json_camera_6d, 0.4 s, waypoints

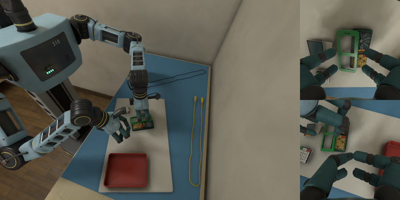R -98 125 597, 53 39 75, 31 74 -60, 0, tips 1 0 132, 19 12 105, -19 13 105, -19 -13 105. L -40 80 675, 1 75 67, 22 65 -73, 47, tips 19 32 115, 19 -32 115, -19 -32 116, -19 32 116. Base. Camera 614, 3 -64 -77
{"right": {"position": [-0.098, 0.125, 0.597], "rotation": [0.788, -0.554, -0.267, 0.314, 0.736, -0.600], "gripper": 0.000, "thumb": [0.001, 0.000, 0.132], "index": [0.019, 0.012, 0.105], "middle": [-0.019, 0.013, 0.105], "ring": [-0.019, -0.013, 0.105]}, "left": {"position": [-0.040, 0.080, 0.675], "rotation": [0.976, -0.155, 0.153, 0.217, 0.649, -0.729], "gripper": 0.047, "thumb": [0.019, 0.032, 0.115], "index": [0.019, -0.032, 0.115], "middle": [-0.019, -0.032, 0.116], "ring": [-0.019, 0.032, 0.116]}, "base": [0.000, 0.000, 0.000]}

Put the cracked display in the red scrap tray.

{"right": {"position": [-0.098, 0.125, 0.597], "rotation": [0.789, -0.554, -0.267, 0.314, 0.736, -0.600], "gripper": 0.000, "thumb": [0.001, 0.000, 0.132], "index": [0.019, 0.012, 0.105], "middle": [-0.019, 0.013, 0.106], "ring": [-0.019, -0.013, 0.106]}, "left": {"position": [-0.029, 0.081, 0.689], "rotation": [0.979, -0.134, 0.154, 0.202, 0.540, -0.817], "gripper": 0.047, "thumb": [0.019, 0.032, 0.116], "index": [0.019, -0.032, 0.115], "middle": [-0.019, -0.031, 0.116], "ring": [-0.019, 0.031, 0.116]}, "base": [0.000, 0.000, 0.000]}
